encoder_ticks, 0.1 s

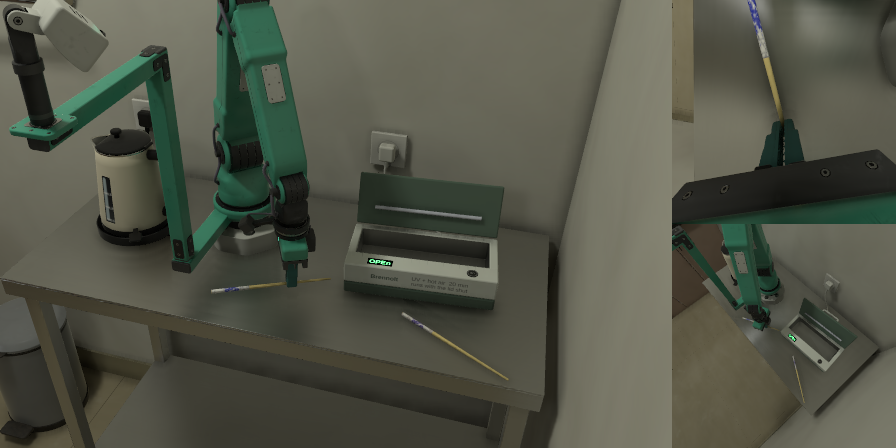R joints 46 9 145 29 107, 170 -173 38, -4 5 -100, -46 89 6, 4. Camera 532 -1130 852, -23 80 -56, 96 28 1
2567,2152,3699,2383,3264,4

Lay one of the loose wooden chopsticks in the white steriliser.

2558,2054,3707,2409,3194,0
